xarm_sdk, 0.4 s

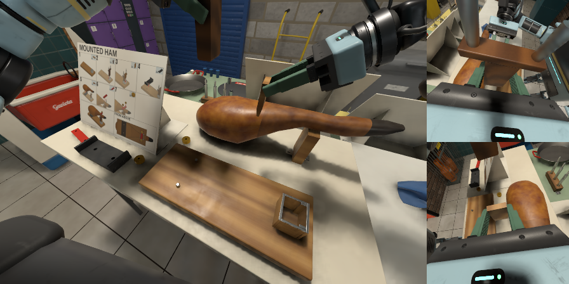R 527 -24 254, 14 80 -58, 98 -17 0, 39. L 552 116 360, -14 -84 -53, -99 16 0, 50. Base. Head 14 45. Camera 220 20 375, 69 17 -70, 25 -97 0
right.set_servo_cartesian([526.9, -24.3, 253.7, -179.9, -54.8, 79.9])
right.set_gripper_position(299)
left.set_servo_cartesian([552.1, 115.8, 360.2, -180.0, -57.8, -99.3])
left.set_gripper_position(383)
base.move(0.0, 0.0, 0.0)
head.move(14.2, 44.6)

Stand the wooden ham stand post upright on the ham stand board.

right.set_servo_cartesian([526.7, -24.4, 253.8, -179.9, -54.8, 79.9])
right.set_gripper_position(222)
left.set_servo_cartesian([551.9, 115.7, 360.8, -179.9, -57.9, -99.3])
left.set_gripper_position(306)
base.move(4.3, -21.5, 0.8)
